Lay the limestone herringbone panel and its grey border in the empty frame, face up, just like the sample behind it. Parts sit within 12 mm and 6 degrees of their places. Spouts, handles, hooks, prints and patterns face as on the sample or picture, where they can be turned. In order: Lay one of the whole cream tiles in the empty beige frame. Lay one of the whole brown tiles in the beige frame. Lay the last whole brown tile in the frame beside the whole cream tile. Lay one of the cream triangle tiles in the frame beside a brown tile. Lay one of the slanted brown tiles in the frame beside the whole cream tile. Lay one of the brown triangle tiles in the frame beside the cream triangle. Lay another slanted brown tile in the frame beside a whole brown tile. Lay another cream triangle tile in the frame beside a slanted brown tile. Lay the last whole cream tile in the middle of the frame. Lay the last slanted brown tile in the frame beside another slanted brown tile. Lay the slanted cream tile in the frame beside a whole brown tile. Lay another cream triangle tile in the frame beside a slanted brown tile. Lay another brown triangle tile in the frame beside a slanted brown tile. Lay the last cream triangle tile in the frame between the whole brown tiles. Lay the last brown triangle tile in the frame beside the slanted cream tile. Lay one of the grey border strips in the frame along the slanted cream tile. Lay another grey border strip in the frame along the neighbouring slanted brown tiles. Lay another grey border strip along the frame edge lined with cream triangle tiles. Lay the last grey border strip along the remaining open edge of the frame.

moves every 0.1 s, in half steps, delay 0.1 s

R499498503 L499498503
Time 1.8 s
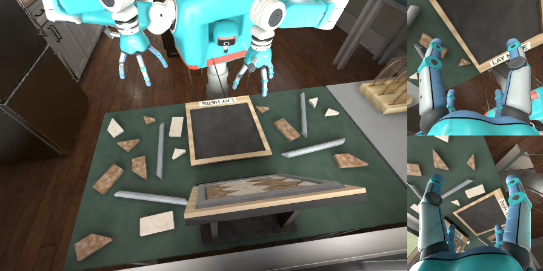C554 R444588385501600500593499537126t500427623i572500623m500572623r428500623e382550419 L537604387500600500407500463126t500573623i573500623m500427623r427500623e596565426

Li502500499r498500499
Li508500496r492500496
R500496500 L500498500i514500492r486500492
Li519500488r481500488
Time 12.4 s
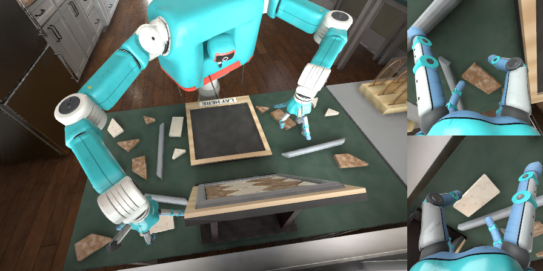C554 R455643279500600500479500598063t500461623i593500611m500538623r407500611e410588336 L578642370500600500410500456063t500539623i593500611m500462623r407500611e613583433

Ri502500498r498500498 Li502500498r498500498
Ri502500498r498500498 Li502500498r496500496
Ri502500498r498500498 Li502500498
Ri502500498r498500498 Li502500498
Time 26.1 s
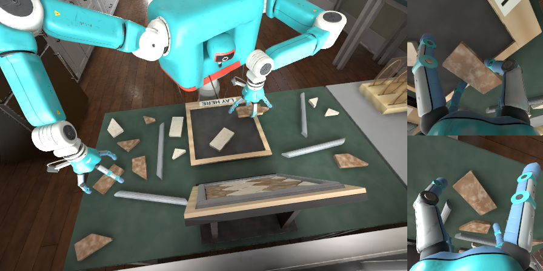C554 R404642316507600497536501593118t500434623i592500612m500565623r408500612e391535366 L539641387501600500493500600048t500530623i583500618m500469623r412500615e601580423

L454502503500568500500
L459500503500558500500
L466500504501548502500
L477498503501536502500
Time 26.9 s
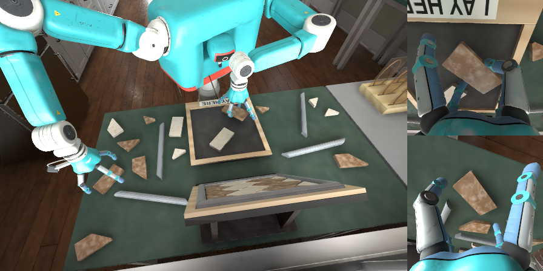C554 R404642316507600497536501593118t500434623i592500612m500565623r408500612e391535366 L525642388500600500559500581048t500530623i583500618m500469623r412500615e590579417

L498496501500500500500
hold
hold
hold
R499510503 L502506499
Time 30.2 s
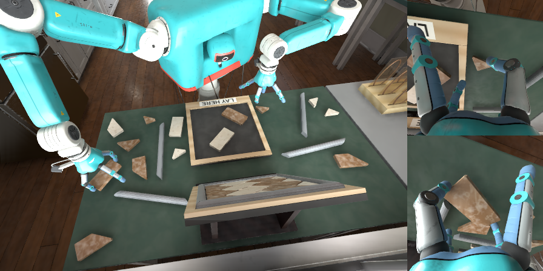C554 R406644318507600497535500594102t500441623i589500615m500556623r417500618e391535366 L556636404500600500549500587057t500535624i594500610m500465624r404500608e619575439

R581490535500472500500 L544502524499494498500
R600488541500466500500e503500496 L519500510i503500497
R612486546500462500500
R621484550500460500500
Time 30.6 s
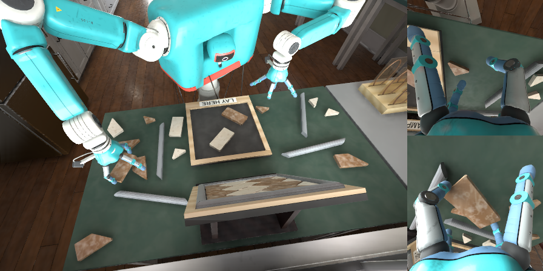C554 R423642325507600499516500599102t500441623i589500615m500556623r417500618e393533366 L567638411501600500545500589057t500535624i594500610m500465624r404500608e627574450

R624484553502460499500
R624484553502460499500
R623486551500460500500
R621490548499460498500e509668421
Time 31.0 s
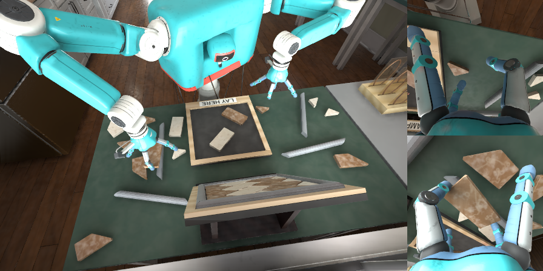C554 R450639337507600502485500599102t500441623i589500615m500556623r417500618e391543358 L567638411501600500545500589057t500535624i594500610m500465624r404500608e626574450

R619496547499460498500e545670414
R621500550500460500500
R624504553500460500500
R627510554502458499500e648598434
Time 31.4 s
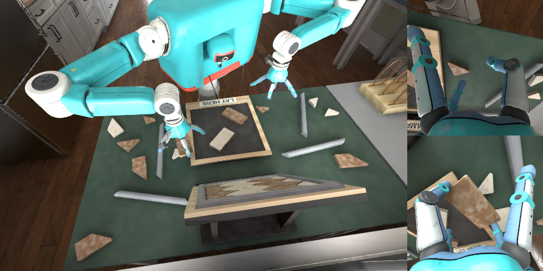C554 R476638347507600503456500590102t500441623i589500615m500556623r417500618e400579340 L567638411501600500545500589057t500535624i594500610m500465624r404500608e626574450

R627512554502458499500e658572452
R621510552500458500500e656556471
R619510551500460500500e648542486
R608506548501464497500
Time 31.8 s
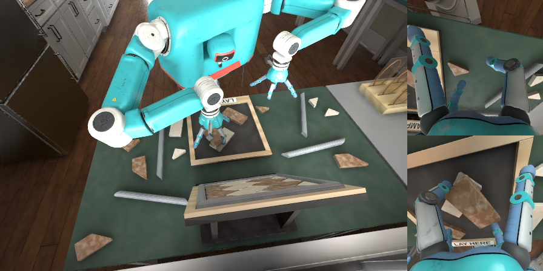C554 R503641359505600505430500572102t500441623i589500615m500556623r417500618e434597330 L567638411501600500545500589057t500535624i594500610m500465624r404500608e626574450

R594502542501470497500
R570498531499476498500
R548496523499484498500
R527496513502492499500
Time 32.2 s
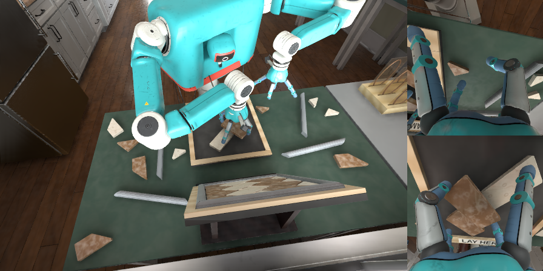C554 R524643368504600506415500553102t500441623i589500615m500556623r417500618e459601331 L567638411501600500545500589057t500535624i594500610m500465624r404500608e626574450

R512496505502496499500
R504496503
hold
hold
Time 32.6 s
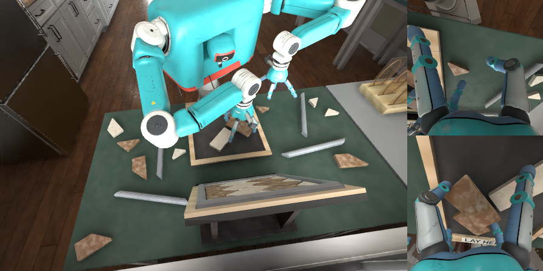C554 R528643369504600507413500550102t500441623i589500615m500556623r417500618e463601332 L567638410501600500545500589057t500535624i594500610m500465624r404500608e626574450

hold
hold
R495500503 L505496502500496500500t500498499i502500498m500502499
R493506504 L513498500500490500500t500494498i501500499m500508498r502500502
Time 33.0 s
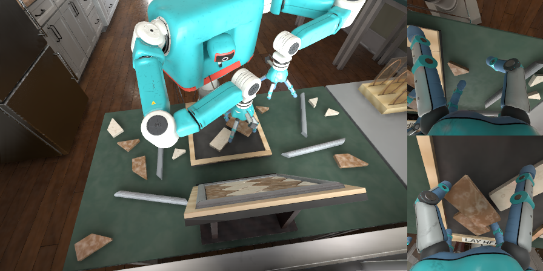C554 R528643369504600507413500550102t500441623i589500615m500556623r417500618e463601332 L567638411501600500545500589057t500535624i594500610m500465624r404500608e626574450

R495508503 L533498499500474500500t500496500i502500498m500504500r499500500
R496510502 L556498496500458500500t500498500m500503500r500500501
R496510502 L576494494500442500500t500496500i500500499m500506499r504500503
R498512501 L587492493500432500500t500499500i503500497m500502500r501500500
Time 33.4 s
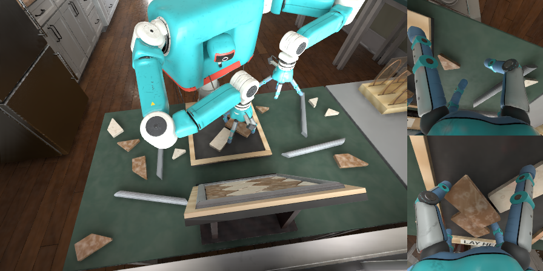C554 R527645370505600507413500550102t500441623i589500615m500556623r417500618e462603332 L573638410501600500532500595048t500531623i593500611m500470623r404500608e629574455

R498510501 L593494492500428500500t500495499i502500499m500507498r502500501
R499508503 L595498492500428500500t500501501i504500496m500498501r497500498
R501506502 L593504492499428498500i503500497r498500499
R500504500498502501500t500504500m500494501 L593510492499428498500t500502501i503500497r498500499
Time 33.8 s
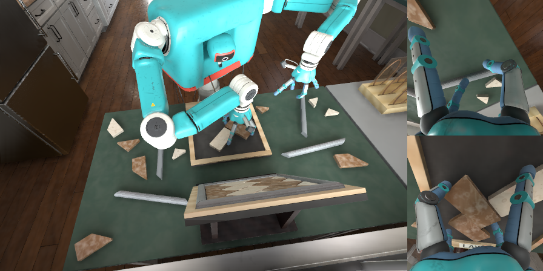C554 R527648370504600507413500550102t500441623i589500615m500556623r417500618e461604332 L595637408500600501475499597040t500527623i593500611m500474622r406500610e634573468

R498500501t500501500m500498500 L593514492500428500500
R499498503500500500500t500499500m500501500 L591516493500430500500i501500499
Rt500498500m500502500 L580512494499440498500
R498496501t500497500m500503500 L565508496499450498500
